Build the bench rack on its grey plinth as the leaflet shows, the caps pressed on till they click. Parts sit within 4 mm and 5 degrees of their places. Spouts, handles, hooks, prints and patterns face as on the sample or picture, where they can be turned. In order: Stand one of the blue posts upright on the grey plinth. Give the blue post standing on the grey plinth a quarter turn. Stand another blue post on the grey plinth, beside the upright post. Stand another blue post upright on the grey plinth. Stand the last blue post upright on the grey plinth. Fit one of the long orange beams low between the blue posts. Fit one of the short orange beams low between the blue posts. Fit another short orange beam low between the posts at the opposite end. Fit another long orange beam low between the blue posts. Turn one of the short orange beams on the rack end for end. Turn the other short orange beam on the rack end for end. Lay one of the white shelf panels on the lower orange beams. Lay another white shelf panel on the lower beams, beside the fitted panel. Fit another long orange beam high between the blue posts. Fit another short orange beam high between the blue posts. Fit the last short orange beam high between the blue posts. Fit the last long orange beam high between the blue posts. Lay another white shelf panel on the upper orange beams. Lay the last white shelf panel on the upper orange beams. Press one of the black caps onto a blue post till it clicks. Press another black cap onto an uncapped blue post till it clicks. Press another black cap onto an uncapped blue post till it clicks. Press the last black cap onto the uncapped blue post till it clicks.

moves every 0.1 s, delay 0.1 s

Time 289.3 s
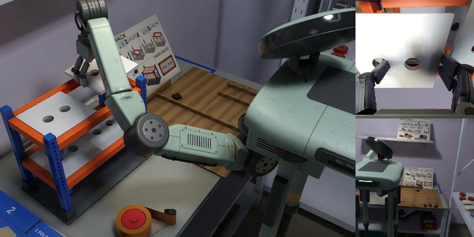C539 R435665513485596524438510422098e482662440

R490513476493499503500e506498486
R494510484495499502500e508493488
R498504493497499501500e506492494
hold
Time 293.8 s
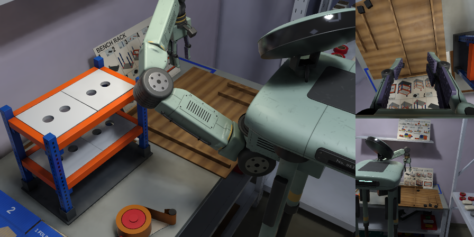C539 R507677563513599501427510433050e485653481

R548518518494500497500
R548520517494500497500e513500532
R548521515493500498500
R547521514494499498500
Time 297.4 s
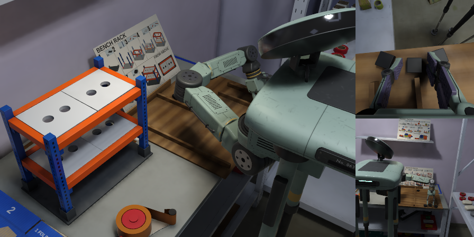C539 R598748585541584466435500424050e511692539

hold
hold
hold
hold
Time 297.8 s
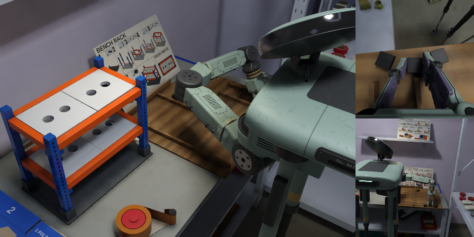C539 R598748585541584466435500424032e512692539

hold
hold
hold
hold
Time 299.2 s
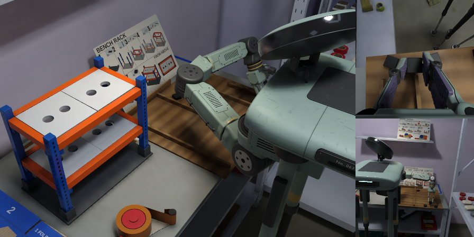C539 R598738585541585466435500424031e512686539

R500499500
R500500500
hold
R499498499501499501500
R496493496501497502500
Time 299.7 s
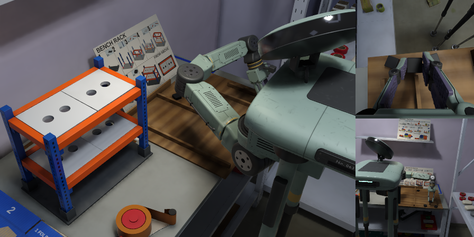C539 R598737585541585466435500424031e512685539

R491484492502495504500
R486475487503493507500
R481467482503490509500
R476462478503488510500
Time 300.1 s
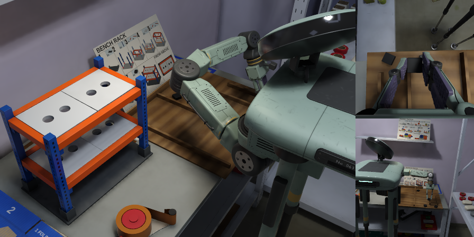C539 R593729580537589473443499418031e508678534

R473459476503487510500e478473469
R471459474503486509500e476488471
R469462474503486507500e475498472
R467464473502486506500e475497468
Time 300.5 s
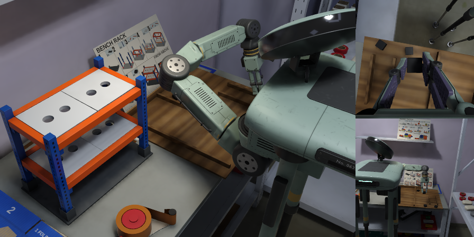C539 R582711570529595485461497408031e499667521

R464466471502485504500e475493461
R462470470501485501500e474492453
R461473470501485499500
R460474469502484499500
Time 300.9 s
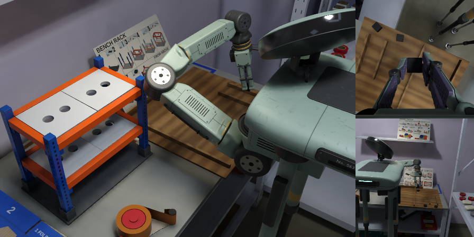C539 R566697557527596495482499402031e488664504

R459475469503484499500
R459477470503484499500
R458479469503484499500
R457480468503483499500
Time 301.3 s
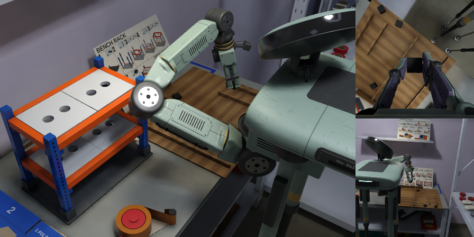C539 R549687544528596507507505400031e479664479

R458481469503483499500e499501436
R458482468504482500500e505500435
R458482467504481500500
R457483466504480500500
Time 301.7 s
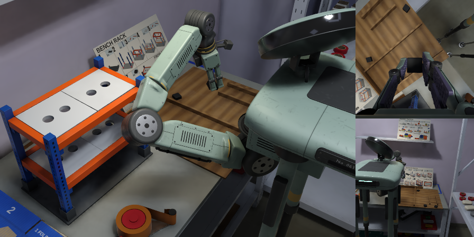C539 R531679530525595520533511406031e478665451

R457485467504479501500
R457486466504478501500e518507447
R457486465503477501500e529498442
R456487464503477501500e532497447
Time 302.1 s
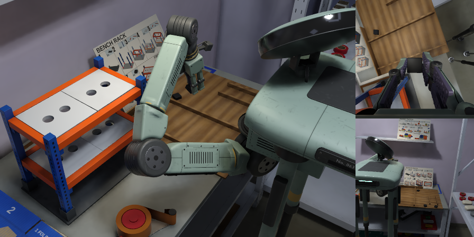C539 R513673515516593533561517422031e483670428

R457488464503476501500e531500455
R457489466503476501500e536495458
R457490466503475501500e537493463
R457489465502475500500e530496472
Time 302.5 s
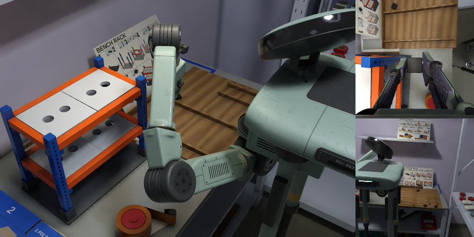C539 R494668499502591541584520450031e498669407

R457491466502475499500
R457493468502475499500
R457494468502475499500
R456494468502475499500
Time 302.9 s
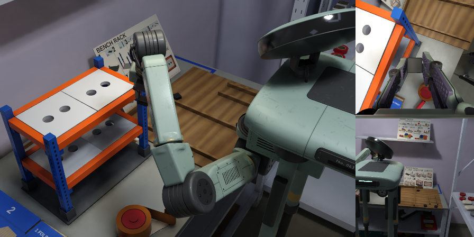C539 R478664487490590542596520480031e509668397

R455495469502475498500
R455495470503476498500
R456496471503476498500
R456497471504476498500
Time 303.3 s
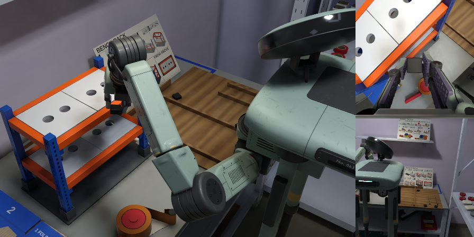C539 R457661471477589539597516521031e514666394

R456497473505477498500
R456497474505478498500
R457497475505479498500
R458497475506479499500e492499506
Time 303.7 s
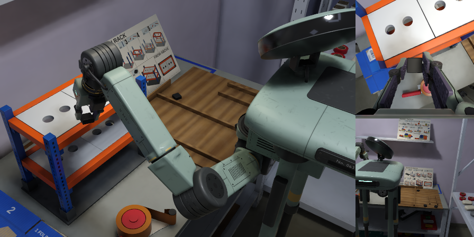C539 R438660458468588536585510552031e515664395

R460498476506480499500
R463499479506481499500
R470499484504485499500
R479499490503490499500
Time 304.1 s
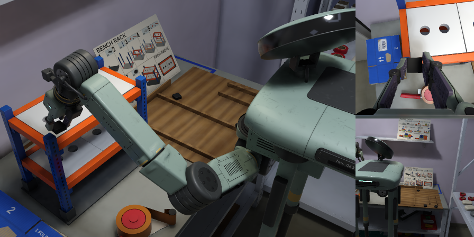C539 R422659448460585533566502575031e511663397

R487499495502494500500
hold
R499500500
hold
